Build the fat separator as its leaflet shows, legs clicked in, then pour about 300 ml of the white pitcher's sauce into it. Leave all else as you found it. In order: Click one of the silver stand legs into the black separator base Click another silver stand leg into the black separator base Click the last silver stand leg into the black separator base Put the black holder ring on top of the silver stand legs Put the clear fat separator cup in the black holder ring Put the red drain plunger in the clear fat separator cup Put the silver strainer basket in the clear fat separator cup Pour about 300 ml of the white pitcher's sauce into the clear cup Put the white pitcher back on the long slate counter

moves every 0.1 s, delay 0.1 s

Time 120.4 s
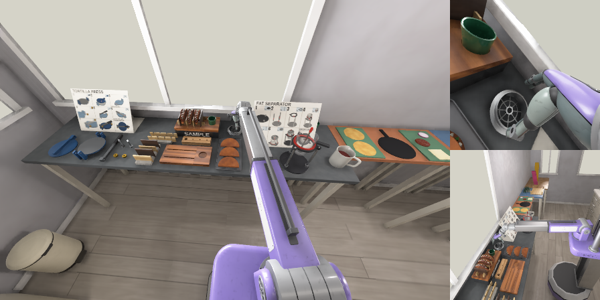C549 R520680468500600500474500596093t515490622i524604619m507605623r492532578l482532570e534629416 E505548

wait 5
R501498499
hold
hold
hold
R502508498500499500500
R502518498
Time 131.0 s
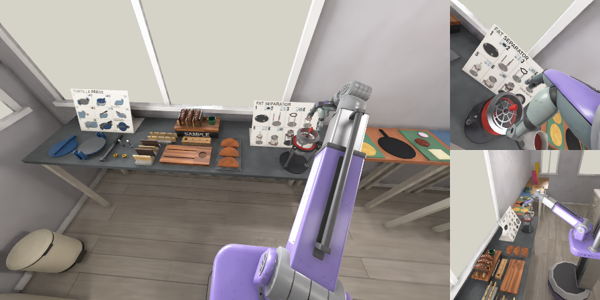C549 R612617396502600500500500600093t515490622i524603619m507605623r492530574l482532566e604577348 E505548

R500494499r500501503l500501502
R500499499r500501502l500500502
Rl500500503
Rr500500501
B500497500
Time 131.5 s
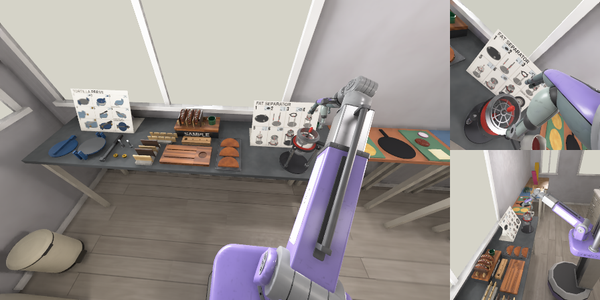C549 R612616396501600500498500600093t515490622i524603619m507605623r491532578l482532570e605575348 E505548

B499487500
B499474500
B498461500
B498451500
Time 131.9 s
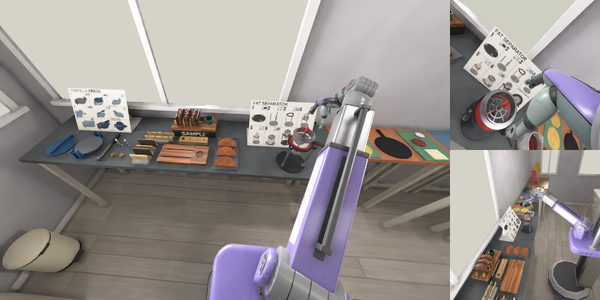C548 R614608401501600500499500600093t515490622i524603619m507605623r492531578l482532570e607568352 E505548

B497443501
B497440501
B497440500
B498443500
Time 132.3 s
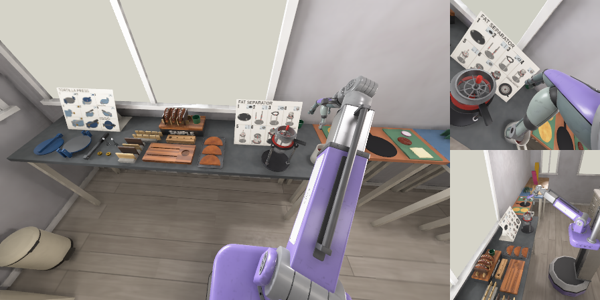C547 R614609401501600500498500600093t515490622i524603619m507605623r492531578l482532570e607569353 E505548

B498449501
B498459501
B498471500
B499485500
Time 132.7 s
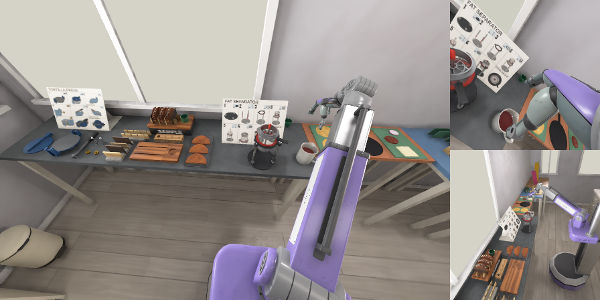C548 R611609400501600500499500600093t515490622i524603619m507605623r492531578l482532570e602568352 E505548

hold
hold
hold
hold
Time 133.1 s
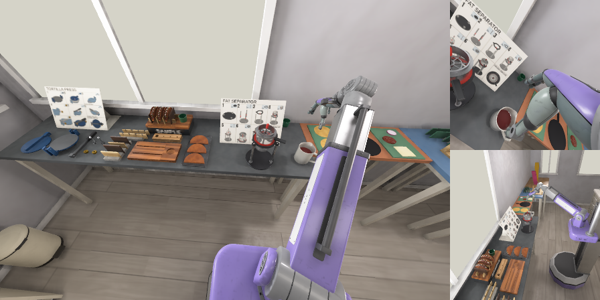C548 R611610398501600500499500600093t515490622i524603619m507605623r492531578l482532570e603570350 E505548

R500489499
R500479499
R500472499
R502471500501499500500
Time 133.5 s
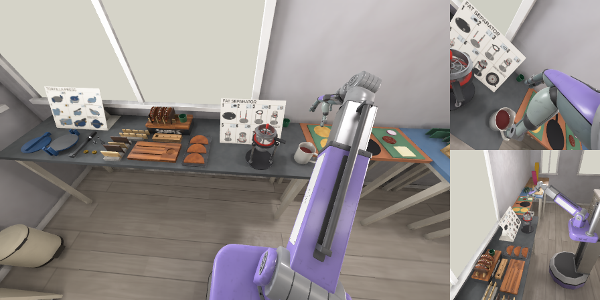C548 R611604398501600500500500600093t515490622i524603619m507605623r492531578l482532570e603564351 E505548

R508473501503496499500
R516478503506492497500
R524492505509488495500
R528507507510485494500
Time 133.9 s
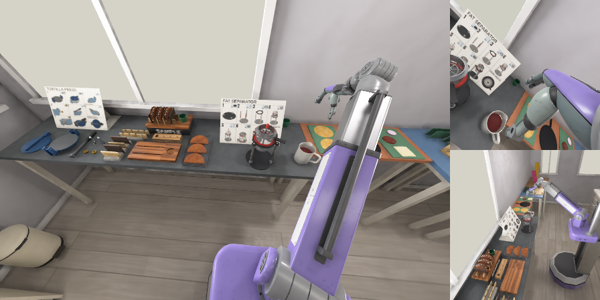C548 R616596400505600507489493599093t515490622i524603619m507605623r492531578l482532570e609559350 E505548

R525521506509483494500
R518528504507482494500
R511531501505481494500
R507531500504481494500
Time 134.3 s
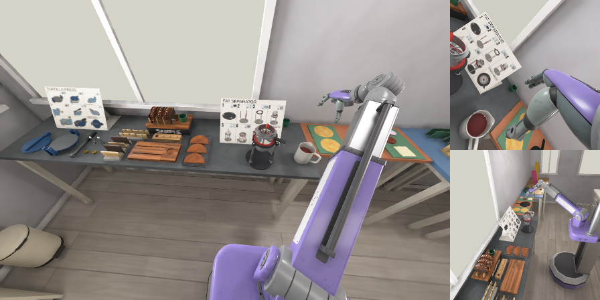C548 R624606402510598519464485592093t515490622i524603619m507605623r492531578l482532570e619570350 E505548

R504531500502480494500
R502531499501480494500
R501531499499480494500
R500530499498480495500
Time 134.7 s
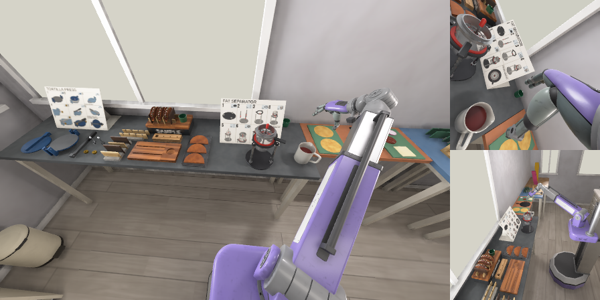C548 R626619403512596524439488578093t515490622i524603619m507605623r492531578l482532570e625580352 E505548

R500530500496480496500
R500530500495480497500
R500530500494481497500
R500531500493481498500
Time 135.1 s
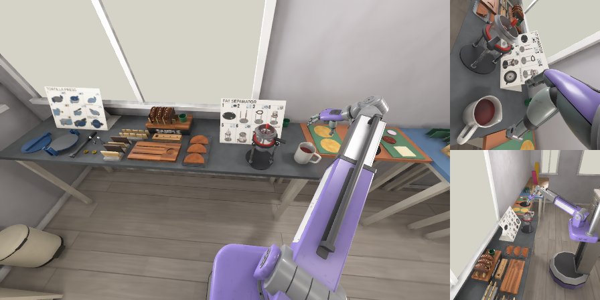C548 R626632403510597521419496558093t515490622i524603619m507605623r492531578l482532570e630589359 E505548

R500532500492481499500
R500533500491481500500
R500535500490482502500
R501535501489484503500
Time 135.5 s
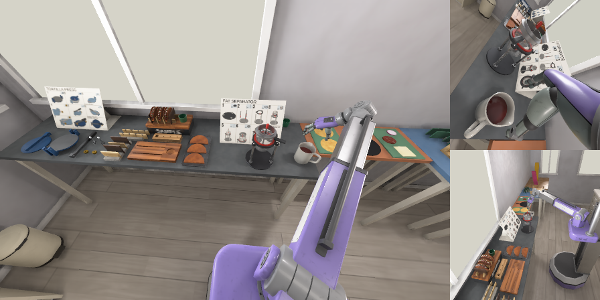C548 R626646403506599512406501535093t515490622i524603619m507605623r492531578l482532570e635598370 E505548

R502533501490486504500
R501524501492491503500
R500511500496496502500
R500502499
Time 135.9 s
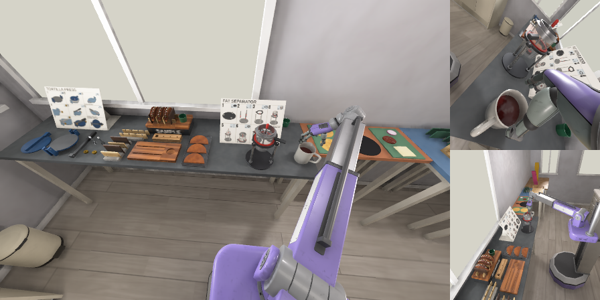C548 R626656403501600502402500521093t515490622i524603619m507605623r492531578l482532570e639607379 E505548

hold
R500499499
hold
Rt500499500i500502500
Rt500492498i499510495m499505497r499502506l500501502
Rt499483494i498518490m499510494r497518525l498508516
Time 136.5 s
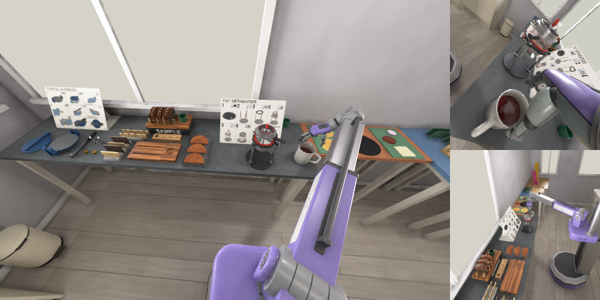C548 R626656403500600501402500521093t515488622i524606618m506606623r491532579l482532571e639608379 E505548

Rt500477487i498523483m498523484r495560536l491538532
Rt501481486i498516486m498522483r495585521l487574519
Rt500488488i499507492r499578500l487578495
Rt500492492i499504494m499507493r501545488l495555479
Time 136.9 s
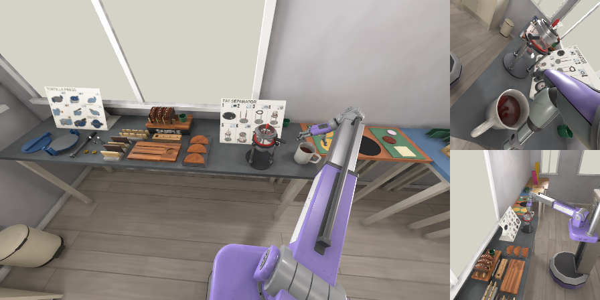C548 R626656403500600501402500521093t516465609i521628602m504630605r486611612l469598599e639608379 E505548

Rt499497496l500522483
Rr501509493l501508491
R500503499t500503501i500494506m500495504r500498503l503497504
R500509499500499500500t500507504i500490509m500492507r500493507l503493508
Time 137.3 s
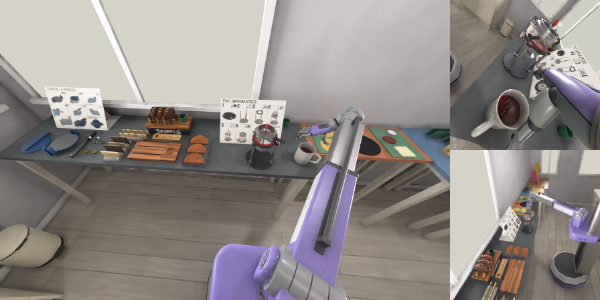C548 R626657403500600502402500521093t515463605i521629600m504631604r488629602l469621581e639608379 E505548

R499515499t500509507i500488510m500489509r500488510l503491510
R499517499499498500500t500510508i500489508m500489509r500488508l501491508
R499517499t500512508i500489508m500489509r500491506l501495504
R500516499t500511506i500490507m500489508l500495504
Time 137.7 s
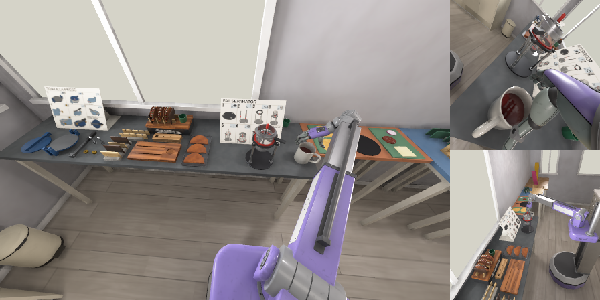C548 R626663403500600501402500519093t515475614i521615612m504618615r488615613l471609593e639614380 E505548

R500516499500499500500t500510505i500496503m500495503r500496503l500496503
R500517499i500497502m500495503r500496502
R499516499500499500500t500501500i500497501m500498500
R499515499t500508502i500490503m500493502
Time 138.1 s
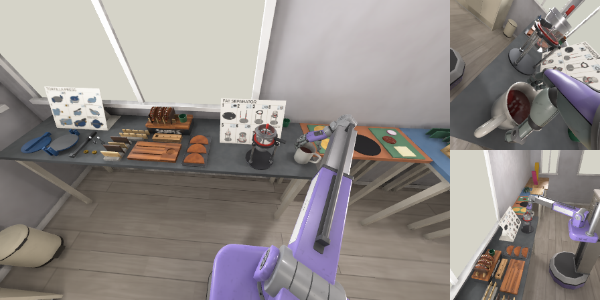C548 R626670403500600500402500518093t515485619i521609616m504611620r488610616l471606595e639620381 E505548

R500511499t500497499i500499501m500499501
R500505499t500500501i500502500
Rt500509502i500498501m500501500r500497502l500497502
Rt500501500i500501499m500501500r500501500l500501500
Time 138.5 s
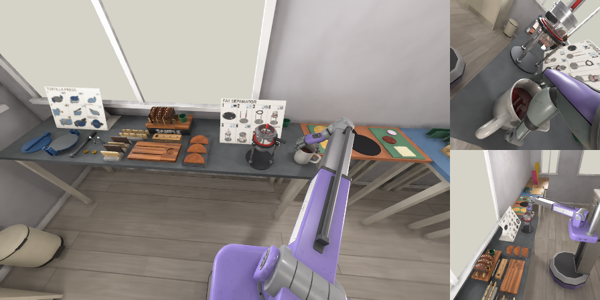C548 R626673403500600500402500518093t515487621i521608617m504609621r488609617l471605596e639623381 E505548

Rr500501500l500501500
Rt500496499i501500500m500499501r500499501l500499501
R500500499i500501500m500495502r500495502l500495503
Rt500499500m500494502r500494502l500494504
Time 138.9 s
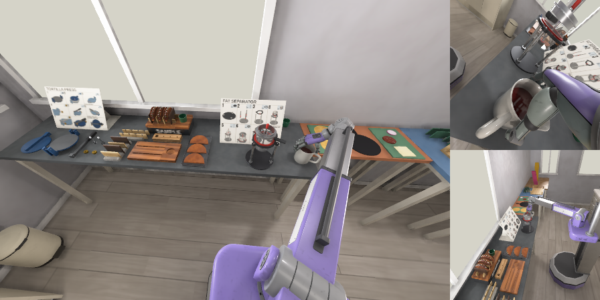C548 R626674403500600500402500518093t515487620i521608617m504608621r488608618l471604597e639623381 E505548

Rr500494501
Rm500496501
Rm500495500r500495500l501499501
Rm500495500r500495500l501497502
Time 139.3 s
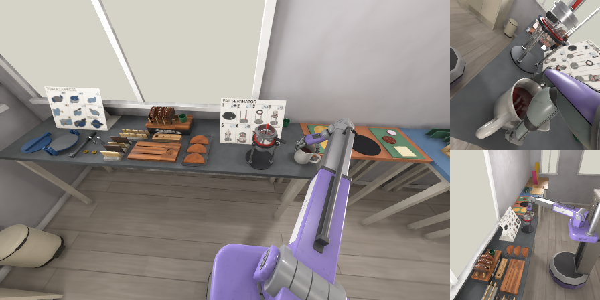C548 R626674403500600500402500518093t515486620i521609616m504602623r488601619l471599600e639623381 E505548

Rm500495500r500495500
Rt500508502i500494502m500498500r499500500l500499501
Rt501524504i500486504m500494501r500501500
Rt501538502i500480505m500490501r500502500
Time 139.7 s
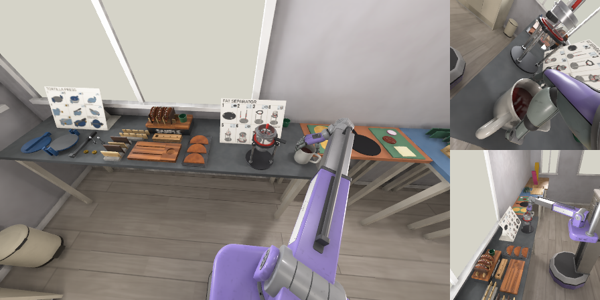C548 R626674403500600500402500518093t515492622i521605618m504600623r487598619l472597601e639623381 E505548

Rt501538500i500480504m500487501
Rt501538500i499479505m500481500
Rt501538499i499477505r500496500l500497501
Ri499477505r500495500
Rt501539499l500497501
Ri499475505r500494501
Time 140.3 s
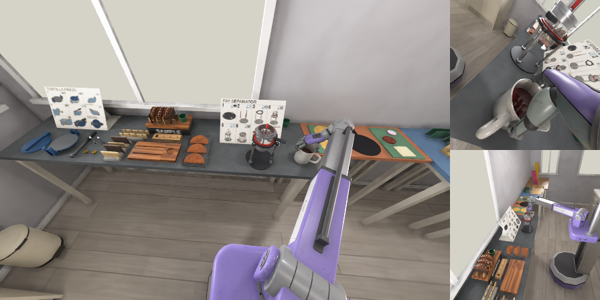C548 R626673403500600500402500518092t515495622i521605618m503598623r488595620l472594602e639623381 E505548

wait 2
R500493499
R500484499
R497474500t500541499m501484499r500497500
R492467500
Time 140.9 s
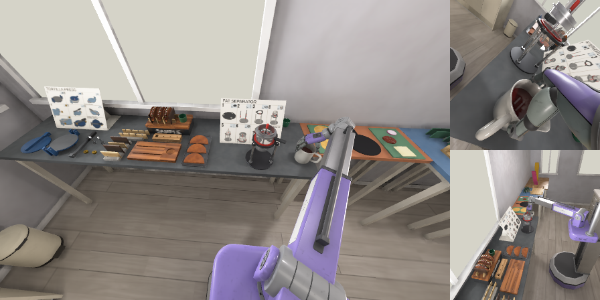C548 R626670403500600500402500518091t515494622i522604619m503597623r487594620l472594602e639619380 E505548

R489460499500501500500
R491469499
hold
hold
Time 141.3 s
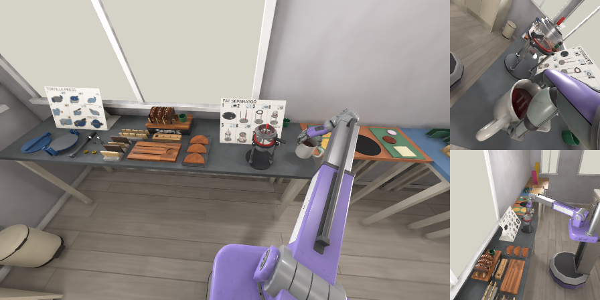C548 R622658403500600500402500519091t515494622i522604619m503598623r487594619l472594602e636610380 E505548

R500498499
hold
hold
Ri498477504m502484499r501496500
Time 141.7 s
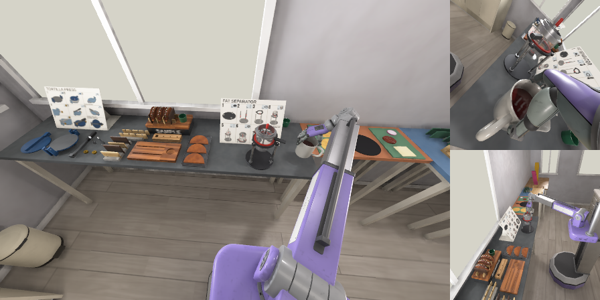C548 R622659403500600500402500519091t515494622i522604619m503597623r487594619l472594602e636610380 E505548

hold
Rr500497500
Ri498479504m501484500r500500501
hold
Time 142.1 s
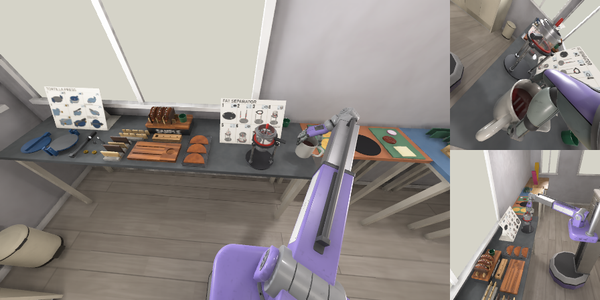C548 R622659403500600500402500519091t515494622i522602619m504597623r488594619l472594602e636610380 E505548

Rr500497501
hold
R499493499503500498500
R497486499508500496500
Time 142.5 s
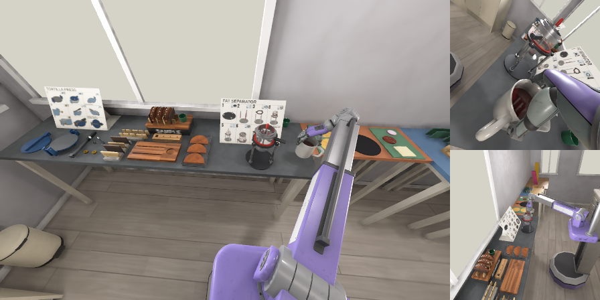C548 R622659403500600500402500519091t515494622i521603619m504598623r487594620l472594602e636609380 E505548

R494479500511501494500
R492476500513501494500
R491475501513501494500
R489474502514502495500
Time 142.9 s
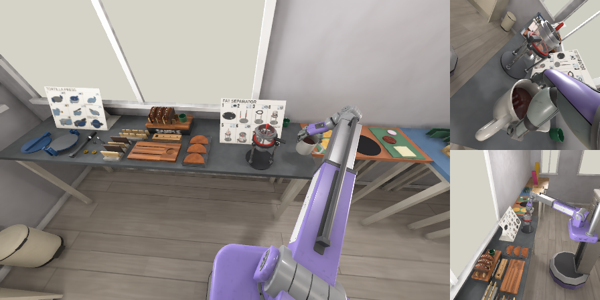C548 R620652404507599515402504520091t515494622i521603619m504598623r487594620l472594602e629602372 E505548

R486469504512503497500
R482464505509504499500
R478459508506506501500
R472454510505509503500
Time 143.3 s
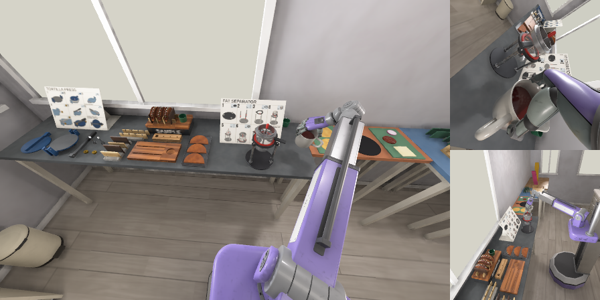C548 R615640407512595528403505526091t516494622i521603619m504597623r487594620l472594602e622592367 E505548

R467453510503510505500
R464454509503511506500
R463458509503512506500
R463462508503513506500
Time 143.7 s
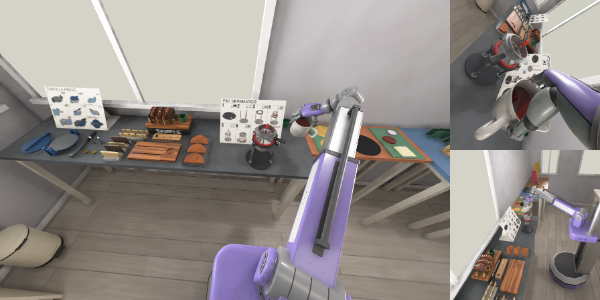C548 R601622411510595531408497540091t516494622i521603619m504597623r487594620l472594602e610580366 E505548

R463465507502513507500t499541499i498479504r501497500
R463468505502513507500
R463470504502513506500
R462472503502512506500
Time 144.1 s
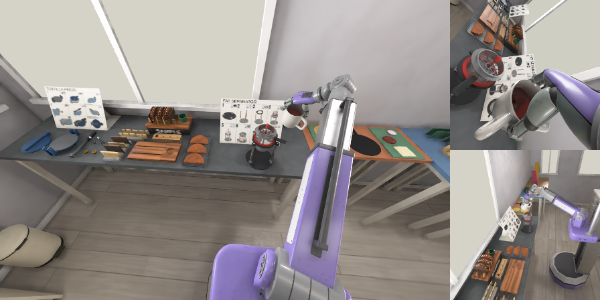C548 R586609415507595531418488556091t516494622i521603619m504597623r488594620l472594602e596572364 E505548

R462473503502512506500t498541499i498480504r501496500
R461475501502512507500
R460476499502512507500
R459477497502512507500r501498500
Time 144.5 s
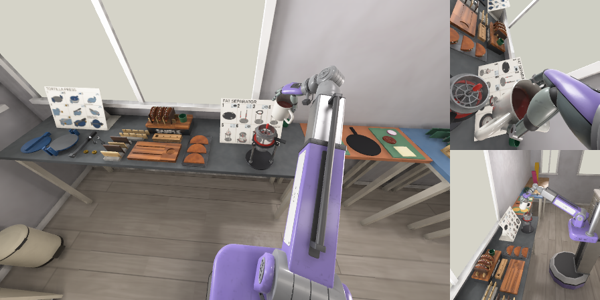C548 R570600416504595531430480569091t516494622i521603619m504597623r488593619l472594602e581566361 E505548

R459478496502511508500
R461481494501510510500
R463485491500508512500
R466490488499507512500
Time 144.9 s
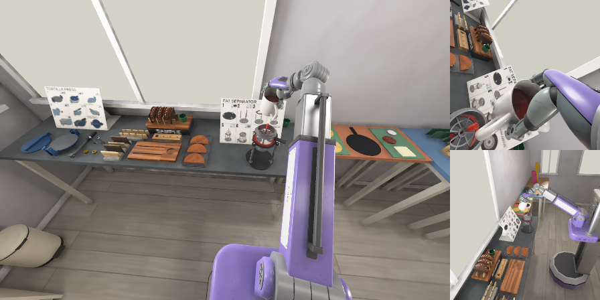C548 R554592415498595532445472579091t515494622i521603619m504597623r488594619l472594602e568563356 E505548

R468496487497506512500
R472503486496505512500
R477512487495504512500
R482520487494504512500
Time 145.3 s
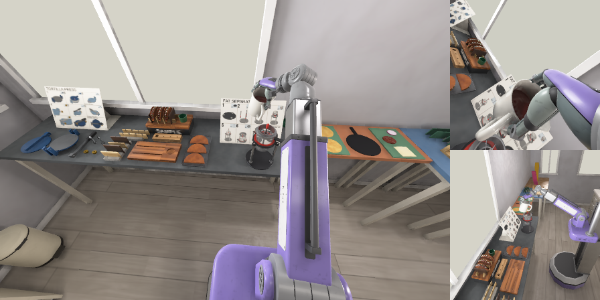C548 R541593410485595528457468584091t514494622i521603619m504597623r488594619l472594602e560567352 E505548

R485527490493503511500
R488531492492503510500
R490535495490503509500
R492536496489503507500t501541499i498481504r500497501
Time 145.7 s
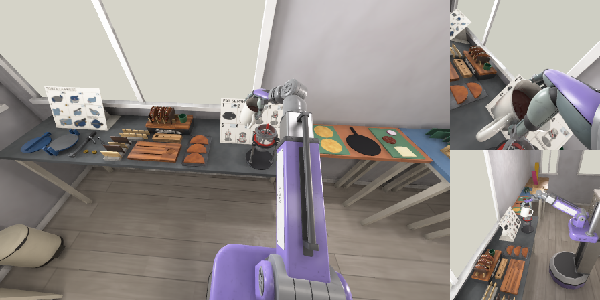C548 R534606407471594519466471590091t513494622i521603619m504598623r488594619l472594602e558578351 E505548

R493533498490502505500
R495527499491501503500t502541499r500495501
R497517499494500501500
hold
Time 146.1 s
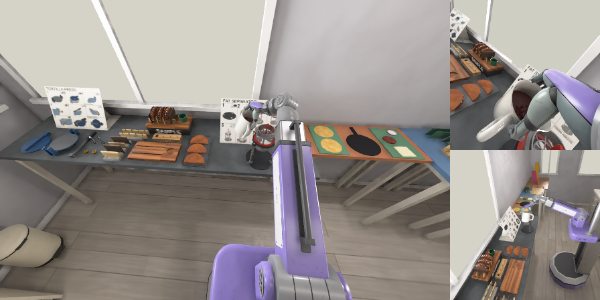C548 R530619406466594507470482594091t513494622i521604619m503598623r487594620l472594602e557586354 E505548

hold
hold
Rt503541499i497481504r501494501
hold
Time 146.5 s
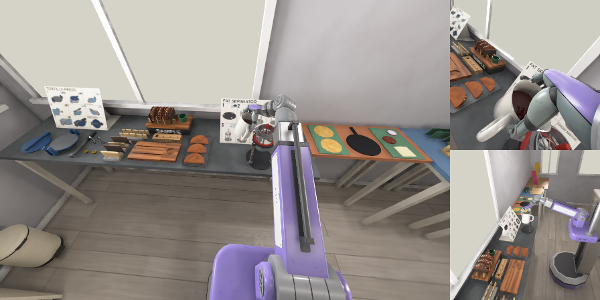C548 R530621406466594506470483594091t513494622i521604619m503598623r487594620l472594602e557587354 E505548

hold
hold
R502496498
hold
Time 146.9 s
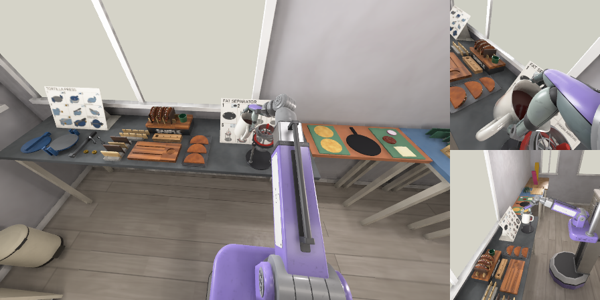C548 R530620406466594506470483594092t514494622i520604619m503598623r487594620l472594602e557587354 E505548

hold
hold
hold
hold
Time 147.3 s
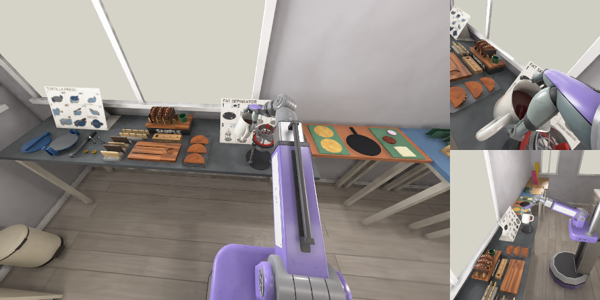C548 R530620406466594506470483594092t514494622i520604619m503598623r487594620l472594602e557586354 E505548

hold
R504496499501501505500
R506496499502501509500
R510495498502500513500
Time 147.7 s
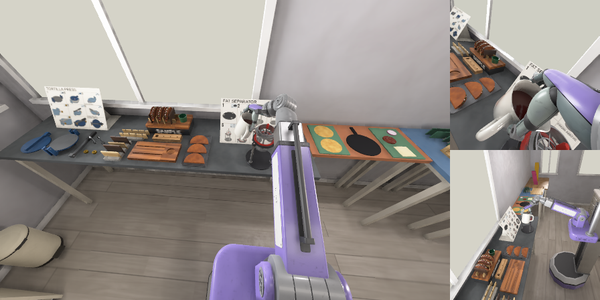C548 R531620406462592507471481594092t514494622i520604619m503598623r487594620l472594602e559588353 E505548

R513495497503500516500
R516495496503500517500i498482504m502484499r500495501
R516495495503500518500
R513494496503500518500
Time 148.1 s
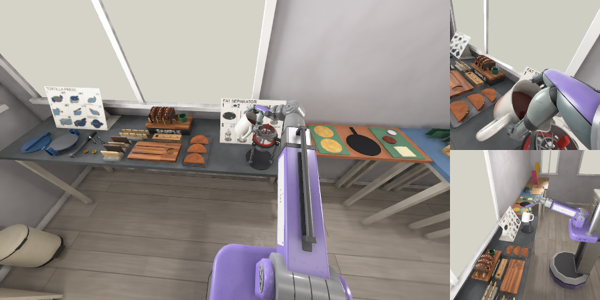C548 R535619405444582511476472593092t514494622i520604619m503598623r487594620l472594602e569594351 E505548

R509493497503500517500
R506492498502500514500
R505492498502500512500
R504494498501500508500
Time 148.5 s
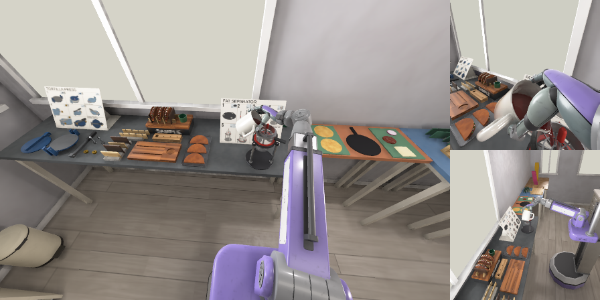C548 R537616405428568513483464592092t513494622i520604619m503598623r487594620l472594602e575600350 E505548

R503496498501500506500
R502496498501500505500
R503496498501500505500
R503496498501500504500
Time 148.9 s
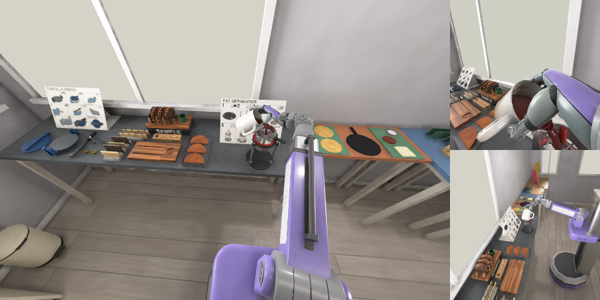C548 R538615405423562514486461591092t513494622i520604619m503598623r487594620l472594602e577602350 E505548

R503496498500500504500
R502496498500500504500
R502496499501500504500
R502496499501500504500
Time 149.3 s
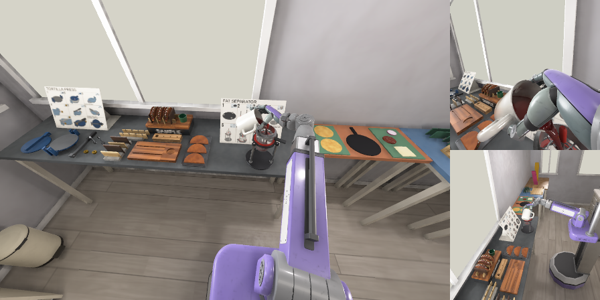C548 R539614405420558515488460591092t513494622i520604619m503598623r487594620l472594602e577603350 E505548

R503497498501500504500t504540499i498483504m503483500
R503497498501500504500
R502497498501500504500
R502496498500500504500
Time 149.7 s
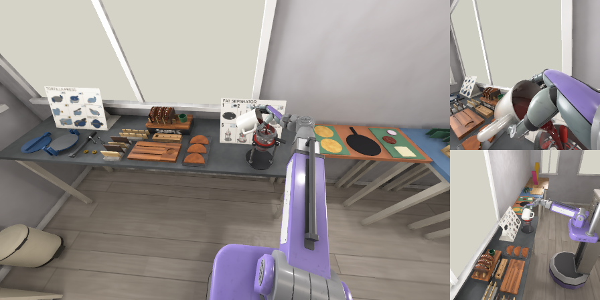C548 R539614405417554515490458590092t513494622i520605618m503598623r487594620l472594602e578605349 E505548

R502496498500500504500
R502497499501500504500
R502497499501500504500
R502497498501500504500
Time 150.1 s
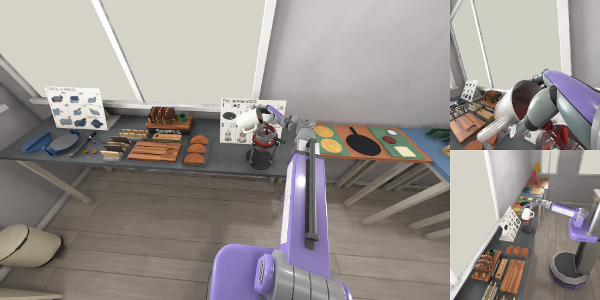C548 R540613405414549516492457590092t514494622i520605618m503598623r487594620l472594602e579606349 E505548

R503497498501500504500
R502497498501500504500
R502497499500500503500
R502497498500500503500
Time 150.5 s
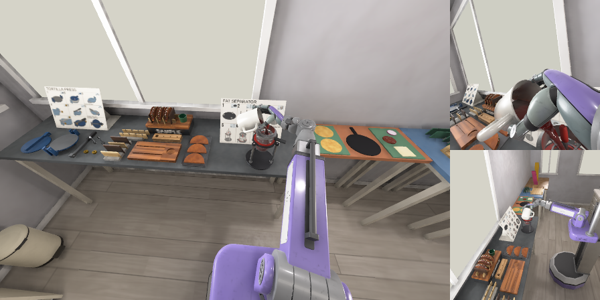C548 R540613404412545516494456589092t514494622i520605618m503598623r487594620l472594602e580608349 E505548

R503497498501500504500
R502497498501500504500
R502497499501500504500t505540499i498483504
R502497499500500504500
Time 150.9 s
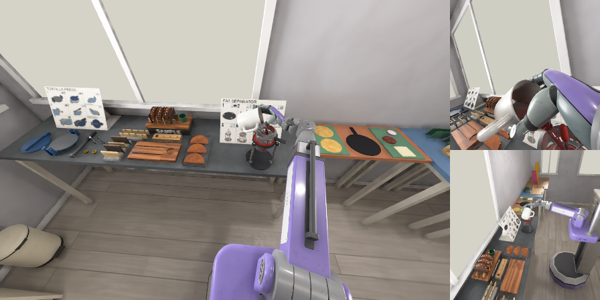C548 R541612404410541517496455589092t514494622i520605618m503598623r487594620l472594602e580609349 E505548

R503497499500500504500
R503497498501500503500
R502497498501500503500
R502497498501500504500
